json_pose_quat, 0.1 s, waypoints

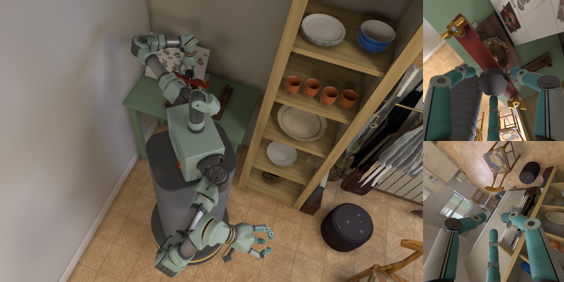R 85 -540 622, 78 -27 -56, 26 96 -11, 30, tips 0 -23 147, 20 11 147, -20 11 147. L 185 595 286, 0 0 -100, 71 70 0, 70, tips 0 43 146, 38 -22 146, -37 -21 146. Base. Camera -256 -749 1713, 23 50 -84, 94 -34 6
{"right": {"position": [0.085, -0.540, 0.622], "rotation": [0.458, 0.088, 0.878, -0.109], "gripper": 0.030, "thumb": [0.000, -0.023, 0.147], "index": [0.020, 0.011, 0.147], "middle": [-0.020, 0.011, 0.147]}, "left": {"position": [0.185, 0.595, 0.286], "rotation": [0.001, -0.385, -0.923, -0.002], "gripper": 0.070, "thumb": [0.000, 0.043, 0.146], "index": [0.038, -0.022, 0.146], "middle": [-0.037, -0.021, 0.146]}, "base": [0.000, 0.000, 0.000]}

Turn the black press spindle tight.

{"right": {"position": [0.084, -0.540, 0.622], "rotation": [0.457, 0.089, 0.878, -0.109], "index": [0.020, 0.012, 0.147], "middle": [-0.020, 0.012, 0.147]}, "left": {"position": [0.182, 0.565, 0.289], "rotation": [0.002, -0.377, -0.926, -0.002], "gripper": 0.072, "thumb": [0.000, 0.044, 0.147], "index": [0.039, -0.023, 0.147], "middle": [-0.038, -0.022, 0.147]}}
